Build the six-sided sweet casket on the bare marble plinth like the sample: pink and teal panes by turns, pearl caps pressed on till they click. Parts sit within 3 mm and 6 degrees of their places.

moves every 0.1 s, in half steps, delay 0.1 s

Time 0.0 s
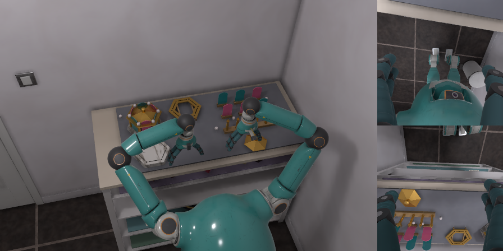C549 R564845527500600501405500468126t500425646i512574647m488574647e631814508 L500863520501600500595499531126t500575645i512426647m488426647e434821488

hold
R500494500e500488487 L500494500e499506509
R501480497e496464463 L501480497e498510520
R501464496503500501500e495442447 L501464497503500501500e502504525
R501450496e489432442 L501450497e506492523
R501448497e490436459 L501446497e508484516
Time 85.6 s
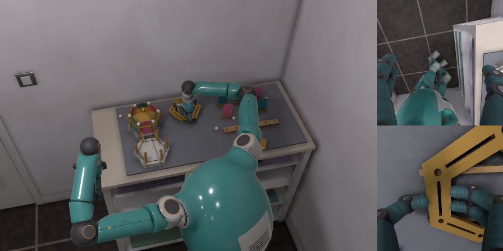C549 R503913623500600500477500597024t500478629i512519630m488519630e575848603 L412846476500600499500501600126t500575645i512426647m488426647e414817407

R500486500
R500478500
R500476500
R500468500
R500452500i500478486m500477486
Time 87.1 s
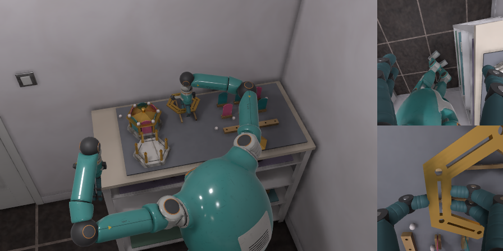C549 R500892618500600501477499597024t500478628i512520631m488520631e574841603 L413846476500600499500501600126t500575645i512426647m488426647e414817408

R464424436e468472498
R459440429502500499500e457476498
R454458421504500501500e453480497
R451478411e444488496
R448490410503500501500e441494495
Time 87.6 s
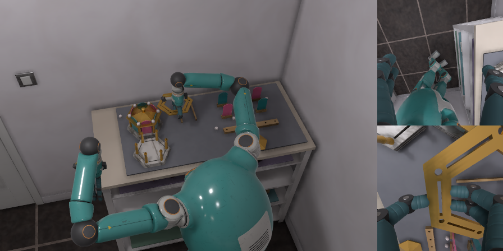C549 R489877598500600503477497597024t500478628i512519631m488519631e564833602 L413847476500600499500501600126t500575645i512426647m488426647e414817408

R448494410e434496491
R448502408503502501500e430496488
R448500408504502501500
R448502410504500501500
R448504410503500501500
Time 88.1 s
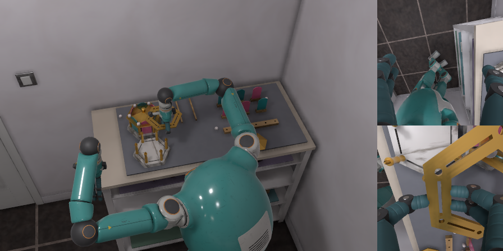C549 R474876573499600506478494597024t500478628i512519631m488519631e545832599 L412846476500600499500501600126t500575645i512426647m488426647e414817408

R448506410503500501500
R453510417503500503500
R462516431
R473524452503500501500t500523489i500477485m500477485
R485536475
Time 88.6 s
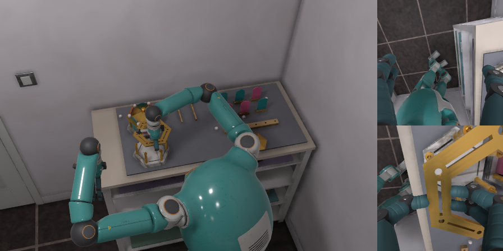C549 R462880551498600509478491597024t500478628i512519631m488519631e525832590 L412846476500600499500501600126t500575645i512426647m488426647e414817408

R494532489
R499516496
hold
Rt500524486
hold
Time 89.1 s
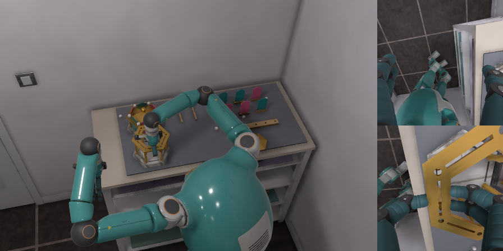C549 R461885549498600509478491597024t500478629i512519630m488519630e521835589 L412846476500600499500501600126t500575645i512426647m488426647e414817408

R501502502498500501500
R501510504496498499500
R501516504494498500500
R501514502
R500512500498500501500
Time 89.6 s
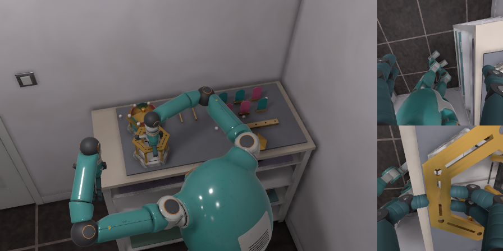C549 R461888549498600505477494597024t500478629i512519630m488519630e523837590 L412846476500600499500501600126t500575645i512426647m488426647e414817408

R500512500
R500514500
R500512500
R502512499
R502512499
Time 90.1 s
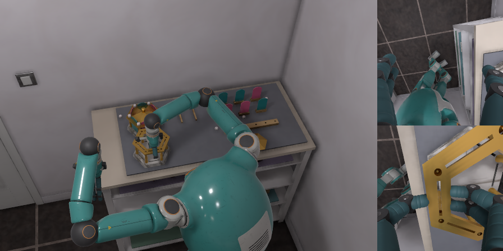C549 R461891549498600505477495597024t500478629i512519630m488519630e523839590 L412846476500600499500501600126t500575645i512426647m488426647e414817407

R500510500
hold
hold
hold
R500500500500500500500t500513495i500487494m500487494
R500502500t500500501i500499500m500499500
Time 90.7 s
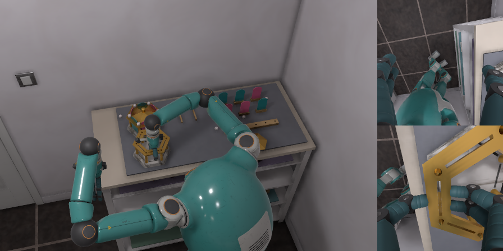C549 R461893549498600505477495597024t500478629i512519630m488519630e523841590 L412846476500600499500501600126t500575645i512426647m488426647e414817408

Rt500499500i500501500m500501500
Rt500498500i500502500m500502500
Rt500497499i500503499m500503499
Rt500493499i500509499m500509499
Rt500491500i500510500m500510500
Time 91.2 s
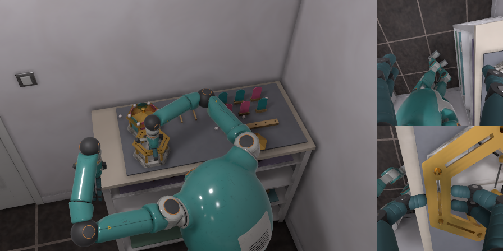C549 R461893549498600505477495597032t500473629i512522631m488522630e523841590 L412847476500600499500501600126t500575645i512426647m488426647e414817408

Rt500495500i500507500m500507500
Rt500499500
R500494500t500501500
R500476500
R500456500
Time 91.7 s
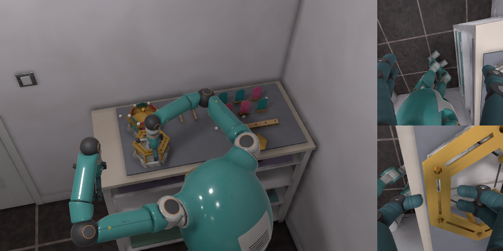C549 R461892549498600505477495597045t500468629i512530630m488530630e523840590 L412846476500600499500501600126t500575645i512426647m488426647e414817408

R500444500
R500446500
R500468500
hold
hold
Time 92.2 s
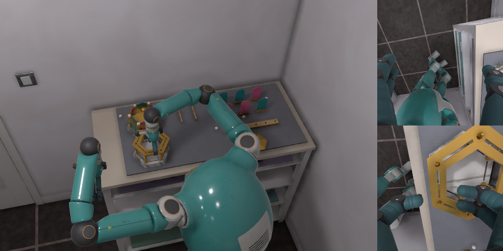C549 R461881549498600505477495597045t500468629i512531630m488530630e523834589 L412846476500600499500501600126t500575645i512426647m488426647e414817407

hold
Rt500498503i500502503m500502503
Rt500490511i500512511m500512511
Rt500477516i500528516m500528516
Rt500463513i500535513m500535513
Rt500469506i500529505m500529505
Rt500480500i500517500m500517500
